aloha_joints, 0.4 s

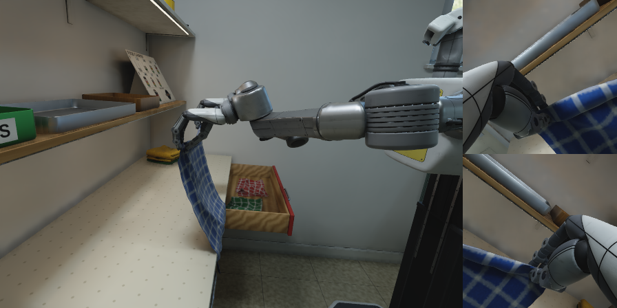R joints 55 23 -33 88 7 -73 47, 838 -117 1149, 44 0 -90, 90 0 44, 0, tips 17 41 134, 25 55 136, 6 55 136, -12 51 132. L joints 76 51 -79 94 22 -57 86, 837 167 1138, 44 0 -90, -90 0 -44, 0, tips 18 -44 133, 24 -59 135, 6 -60 134, -11 -56 131. Torso joints 796. Base. Camera 684 870 1313, 2 -96 -26, -100 -4 7
[1.319, 0.892, -1.372, 1.645, 0.388, -0.992, 1.495, 0.00, 0.018, -0.044, 0.133, 0.024, -0.059, 0.135, 0.006, -0.060, 0.134, -0.011, -0.056, 0.131, 0.968, 0.400, -0.577, 1.540, 0.119, -1.281, 0.826, 0.00, 0.017, 0.041, 0.134, 0.025, 0.055, 0.136, 0.006, 0.055, 0.136, -0.012, 0.051, 0.132, 0.796, 0.000, 0.000, 0.000]

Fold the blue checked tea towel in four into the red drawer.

[1.316, 0.812, -1.378, 1.464, 0.407, -0.897, 1.445, 0.00, 0.018, -0.050, 0.131, 0.023, -0.055, 0.133, 0.006, -0.058, 0.134, -0.011, -0.057, 0.131, 1.016, 0.374, -0.597, 1.354, 0.137, -1.158, 0.821, 0.00, 0.018, 0.052, 0.131, 0.023, 0.047, 0.133, 0.006, 0.051, 0.134, -0.012, 0.051, 0.132, 0.799, 0.000, 0.000, 0.000]
